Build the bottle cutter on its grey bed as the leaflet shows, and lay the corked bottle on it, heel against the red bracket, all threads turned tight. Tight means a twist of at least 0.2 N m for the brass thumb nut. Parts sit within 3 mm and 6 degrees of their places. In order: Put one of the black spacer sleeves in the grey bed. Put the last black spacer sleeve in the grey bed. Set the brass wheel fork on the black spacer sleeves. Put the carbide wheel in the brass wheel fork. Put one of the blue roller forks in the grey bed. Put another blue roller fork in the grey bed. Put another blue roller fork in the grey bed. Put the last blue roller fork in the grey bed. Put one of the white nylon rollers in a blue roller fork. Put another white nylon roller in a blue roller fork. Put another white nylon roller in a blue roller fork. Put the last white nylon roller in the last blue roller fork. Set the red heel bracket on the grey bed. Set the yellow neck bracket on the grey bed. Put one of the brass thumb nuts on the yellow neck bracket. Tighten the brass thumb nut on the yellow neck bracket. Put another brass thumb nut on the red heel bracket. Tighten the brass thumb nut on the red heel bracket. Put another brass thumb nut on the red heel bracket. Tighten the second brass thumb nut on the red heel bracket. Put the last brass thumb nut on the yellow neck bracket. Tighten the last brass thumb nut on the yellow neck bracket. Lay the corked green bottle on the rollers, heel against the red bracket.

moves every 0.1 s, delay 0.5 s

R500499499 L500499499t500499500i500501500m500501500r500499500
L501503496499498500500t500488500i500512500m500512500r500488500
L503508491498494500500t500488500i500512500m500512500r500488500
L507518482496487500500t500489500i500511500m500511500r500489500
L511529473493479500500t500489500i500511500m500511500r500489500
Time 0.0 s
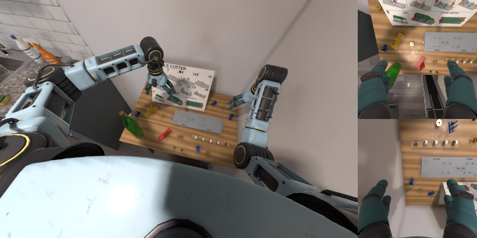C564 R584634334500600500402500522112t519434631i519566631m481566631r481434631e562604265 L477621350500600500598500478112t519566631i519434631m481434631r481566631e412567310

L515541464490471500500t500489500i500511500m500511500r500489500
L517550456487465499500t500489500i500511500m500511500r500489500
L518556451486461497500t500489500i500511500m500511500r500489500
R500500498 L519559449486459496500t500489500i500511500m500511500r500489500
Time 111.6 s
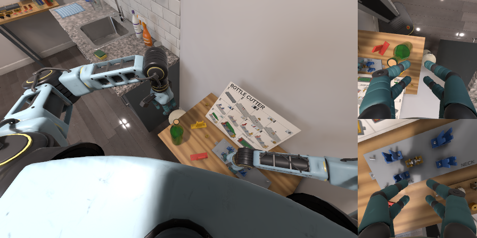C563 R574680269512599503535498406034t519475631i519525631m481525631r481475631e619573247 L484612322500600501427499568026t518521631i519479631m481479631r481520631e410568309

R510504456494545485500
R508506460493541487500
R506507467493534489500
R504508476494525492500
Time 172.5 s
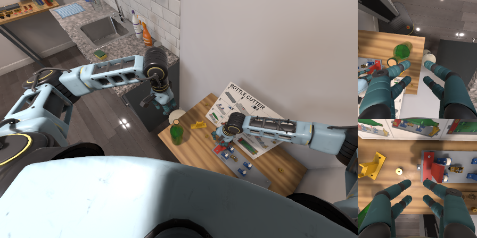C563 R556665303500600500568500426022t519481631i519519631m481519631r481481631e612569265 L484612322500600501427499568026t518521631i519479631m481479631r481520631e410568309

R486500504
R495500501
hold
hold
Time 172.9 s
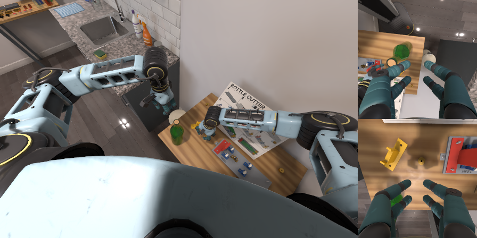C564 R536667311500600500568500426022t519481631i519519631m481519631r481481631e596574277 L485612322500600501427499568026t518521631i519479631m481479631r481520631e410568309

hold
B500499496
B499498485
B498496469
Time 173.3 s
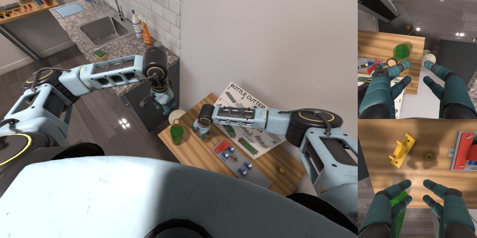C563 R531667313499600501568501426022t519481631i519519631m481519631r481481631e590576280 L485612322500600501427499568026t518521631i519479631m481479631r481520631e410568309

B496493454
B495491442
B495490434
B495490430
B495490431
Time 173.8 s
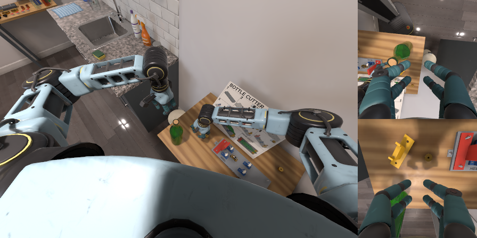C564 R531667313499600501568501426022t519481631i519519631m481519631r481481631e591576280 L485612322500600501427499568026t518521631i519479631m481479631r481520631e411568308

B495490436
B496492446
B497494458
B498496473
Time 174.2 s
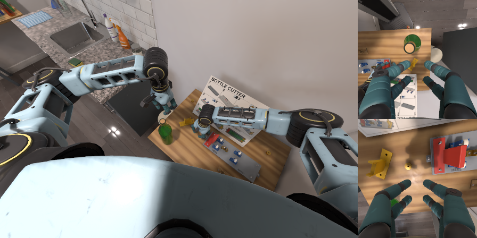C564 R531667313499600501568501426022t519481631i519519631m481519631r481481631e591576280 L485612322500600501427499568026t518521631i519479631m481479631r481520631e410568309

B500498489
B508498499
B519496501
B526495500
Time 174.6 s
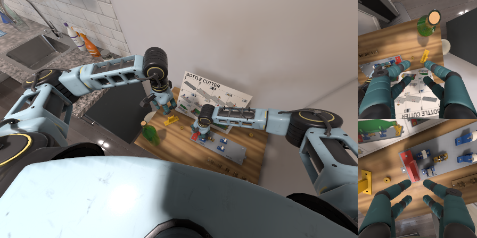C563 R530667313499600501568501426022t519481631i519519631m481519631r481481631e590576280 L484612322500600501427499568026t518521631i519479631m481479631r481520631e410568309

B524495500
B514497500
hold
hold
